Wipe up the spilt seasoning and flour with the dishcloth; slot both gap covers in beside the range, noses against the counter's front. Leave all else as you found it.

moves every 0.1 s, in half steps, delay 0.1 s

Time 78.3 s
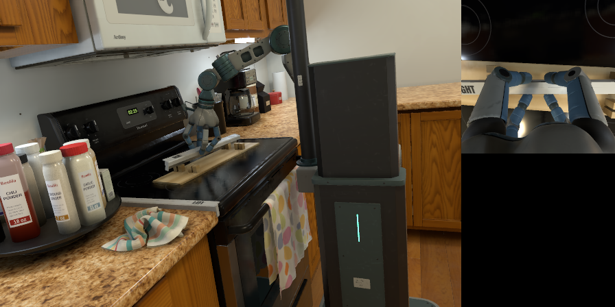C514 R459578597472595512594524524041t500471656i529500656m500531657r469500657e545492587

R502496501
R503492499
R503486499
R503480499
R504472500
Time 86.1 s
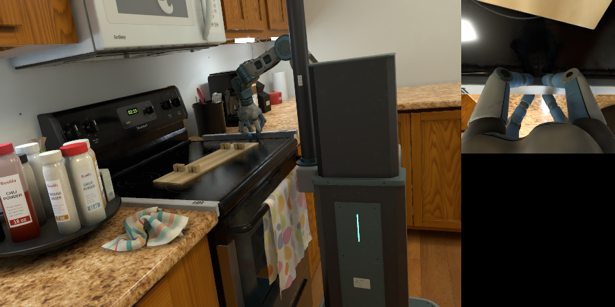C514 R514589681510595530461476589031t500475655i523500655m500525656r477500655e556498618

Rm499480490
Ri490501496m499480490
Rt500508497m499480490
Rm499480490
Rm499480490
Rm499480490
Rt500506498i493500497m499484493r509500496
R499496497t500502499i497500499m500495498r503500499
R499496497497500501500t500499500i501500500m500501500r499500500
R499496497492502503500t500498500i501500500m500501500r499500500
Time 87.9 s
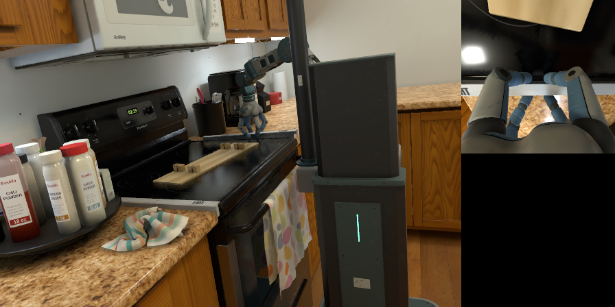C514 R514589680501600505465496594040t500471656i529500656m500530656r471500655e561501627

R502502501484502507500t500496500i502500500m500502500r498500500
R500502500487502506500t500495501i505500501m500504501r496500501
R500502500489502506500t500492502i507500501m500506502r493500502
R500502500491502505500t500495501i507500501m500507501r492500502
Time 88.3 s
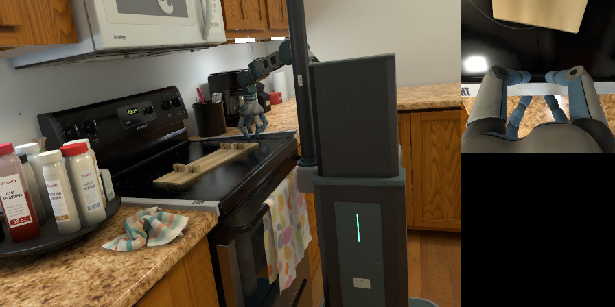C514 R514590680497600495466504594048t500466656i533500656m500533656r468500656e562503632

R502500501492502503500t500498501i505500501m500504501r494500502
R502500501i502500501m500501501r498500501
Ri500500501
Rm500499500r501500500
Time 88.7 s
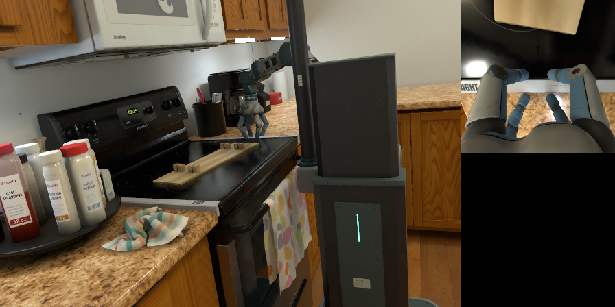C514 R514590680495599491466507594056t500463657i538500657m500538658r462500658e563505635

R502500501i499500500r501500500
hold
hold
hold
R499502502494500504500t500502499i496500499m500497499r504500499
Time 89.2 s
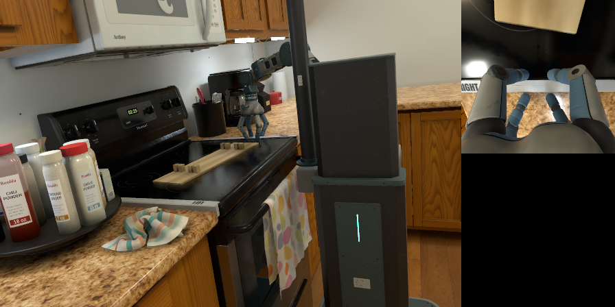C514 R514590680495599491467507594055t500463657i537500658m500537657r463500658e563505635

R501504503487500506500t500505498i491500497m500491497r509500497
R503504503490500505500t500504500i495500500m500495500r505500500
Ri497500501r503500501
Rt500502501i499500501m500499501r502500501
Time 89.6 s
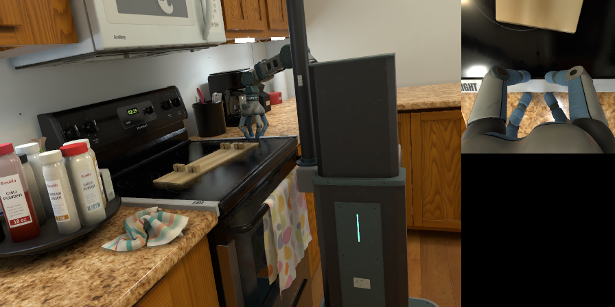C514 R514591680492599485466512593045t500467657i531500657m500531657r469500657e564507638

Rt500504501i497500501m500497501r497500501
Rt500504500i496500500m500501500
Rt500505500i499500500
Rt500502499i496500499m500495499r505500499
Rt500503498i493500497m500489497r510500497
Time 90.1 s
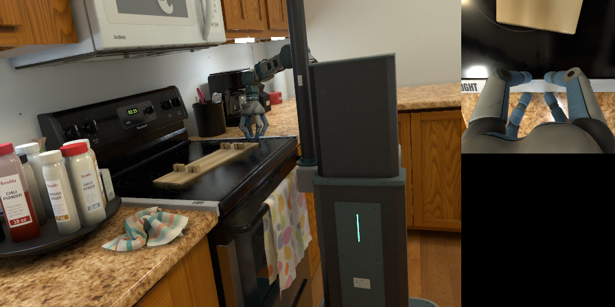C514 R514591680492599485466512593041t500472658i529500658m500532657r466500658e564507638

Rt500503498i492500497r510500497
Rt500504498m500492497r509500497
Rr506500498
Ri494500498m500495498r505500498
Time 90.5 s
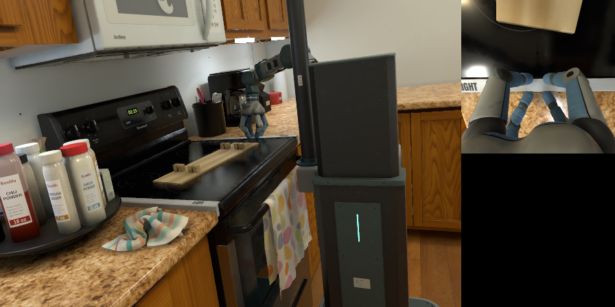C514 R514590681492599485467512594033t500474656i526500656m500526656r473500656e564507638

Rt500503499i493500497m500494498r506500498
R499502497t500504499i492500497m500492498r507500498
R496502499498498499500t500505499i490500496m500491497r508500497
R494500500i489500496m500490496r510500496
R489502500t500506498i488500495m500489495r511500496
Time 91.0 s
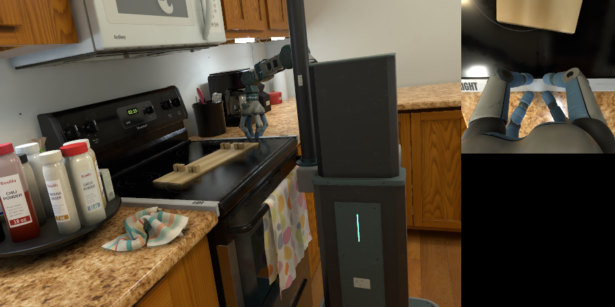C514 R514590681493599485466512593033t500474656i526500656m500526656r474500656e563507639

R487502501t500507497i487500494m500488495r512500495
R484502502t500508497i486500494m500487495
R484500502
R481500503
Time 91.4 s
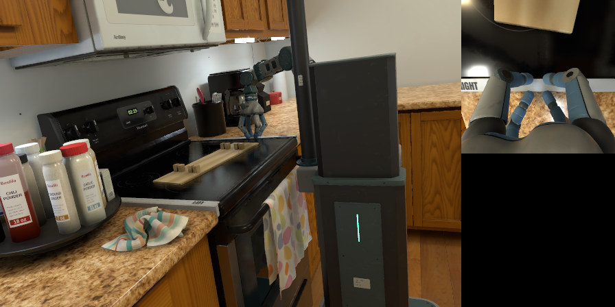C514 R513590681494598484466513593032t500474656i526500656m500525656r474500656e562509640

R481502505
R479502505
hold
hold
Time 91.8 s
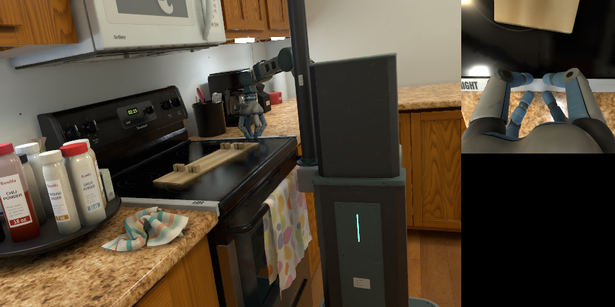C514 R513590681494598484466514593032t500474657i526500656m500525656r475500656e561510640

hold
Rt500506497i489500495m500490496r510500496
Rt500498499i499500498m500500499r500500499
Rt500489500i511500500m500511501r489500501
Rt500486501i515500501m500515502r485500502
Ri514500502m500516502r484500502
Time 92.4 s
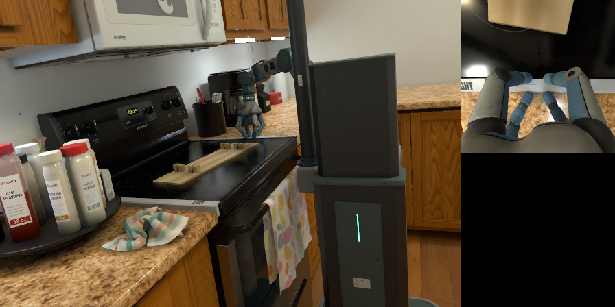C514 R510590682493599484466512593042t500468656i530500656m500529656r470500656e560510640

R501500498m500513501r488500501
R502500501m500506501r496500501
Ri501500500m500501500r501500500
R504500501m500497500
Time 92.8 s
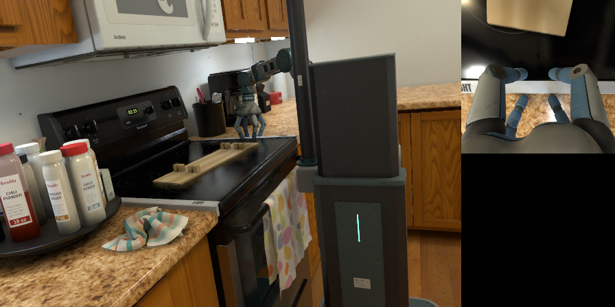C514 R510591682493598484466512593065t500460657i540500657m500544658r457500658e560510640

R502500501
hold
R498498499
hold
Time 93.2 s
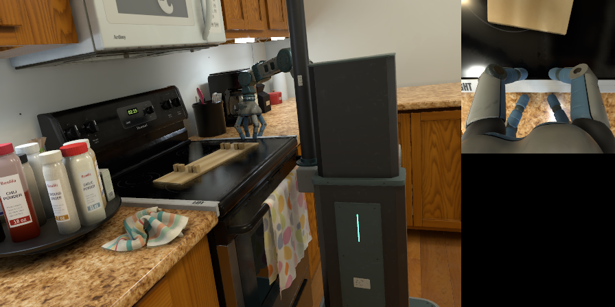C514 R511590682493598484466512593062t500460657i541500657m500541658r459500657e560510640

R498500499
R500498500t500498500i501500500m500501500r499500500
R501490498503500499500
R499480497505500498500t500497500i503500500m500503500r497500500
R498470495508502497500m500502500r498500500
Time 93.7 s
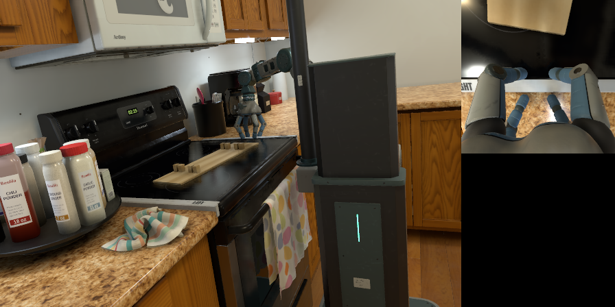C514 R511590682493599485466512593064t500458657i541500657m500541658r459500657e560510640

R492460488509508495500t500497500i504500500m500504500r496500500
R485452477509514495500
R472450461509524495500t500496500i504500500m500504500r496500500
R460452448507534494500
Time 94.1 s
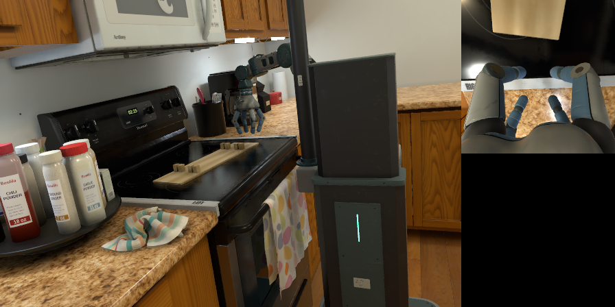C514 R508580679495600492473507596071t500455657i545500657m500545658r455500658e559503631

R451456438505542498500t500496500i504500500m500504500r497500500
R445464431503546503500
R441472432501546509500t500497500i503500500m500504500r496500500
R434480433498546516500r497500500
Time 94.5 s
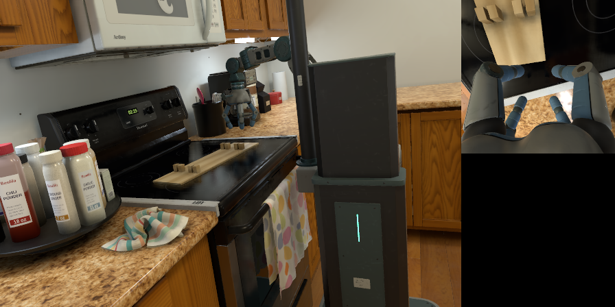C514 R499573667494600496500504600078t500451657i548500657m500548658r452500657e557499623

R429488434498548523500t500497500i504500500m500503500r496500500
R427494433498548527500i503500500
R426496430498548527500t500496500i504500500m500503500r496500500
R426496432497548529500m500503500
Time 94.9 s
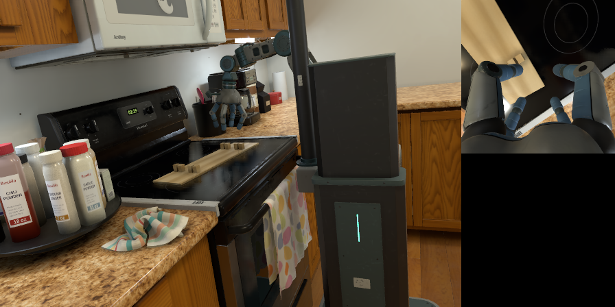C514 R482570651477597501537508592085t500448657i552500657m500552658r448500657e556493611

R426496432497548529500t500496500i504500500m500504500r496500500
R426496432497548529500
R424496432499548530500t500497500i504500500m500504500r496500500
R424498432500548528500
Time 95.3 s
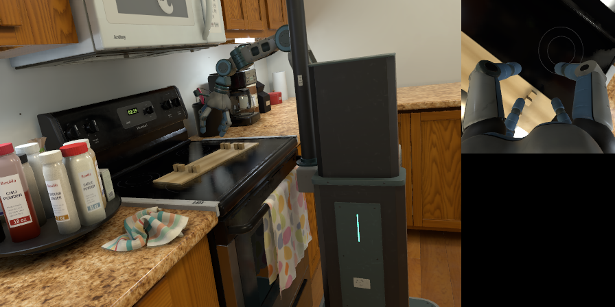C514 R467569639461592509562519576092t500444657i555500657m500555658r445500657e555491603

R426496432500548528500t500497500i504500500m500504500r496500500
R424496432499548530500
R429496436498546527500i502500500
R436498443499540523500
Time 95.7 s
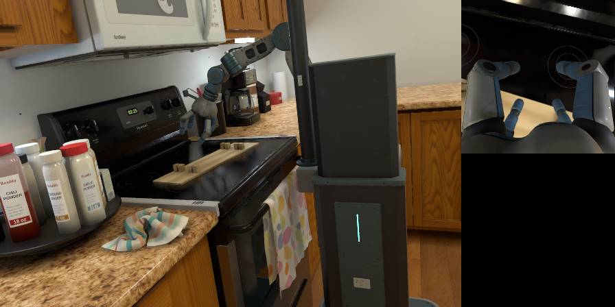C514 R449568623447581526580537547099t500441657i559500657m500559658r441500657e547490588

R448498456502532518500
R465498469501522513500
R481500482501512509500
R494500493
